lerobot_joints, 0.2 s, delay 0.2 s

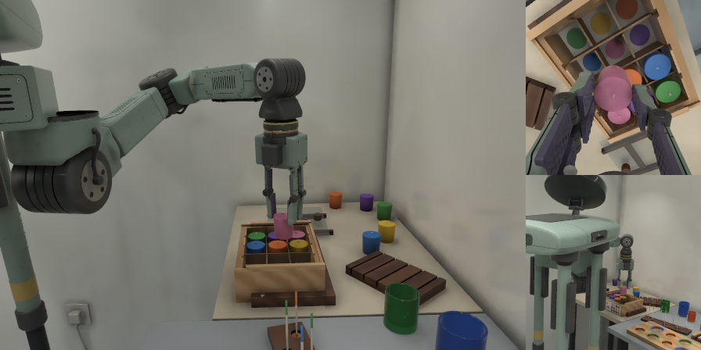R joints -57 108 74 125 67 92 -108, 590 -62 136, 1 1 -100, -60 80 0, 37. Torso joints 618. Base. Camera 301 -653 386, 37 89 -26, 92 -40 -4
{"j1.pos": -56.9, "j2.pos": 108.2, "j3.pos": 74.5, "j4.pos": 124.9, "j5.pos": 66.9, "j6.pos": 91.9, "j7.pos": -107.6, "grip.pos": 31, "t1.pos": 617.7, "forward.pos": 0.0, "left.pos": 0.0, "turn_left.pos": 0.0}

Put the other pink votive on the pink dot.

{"j1.pos": -56.7, "j2.pos": 108.2, "j3.pos": 74.3, "j4.pos": 128.0, "j5.pos": 66.3, "j6.pos": 90.6, "j7.pos": -110.4, "grip.pos": 26, "t1.pos": 617.8, "forward.pos": 0.0, "left.pos": 0.0, "turn_left.pos": 0.0}
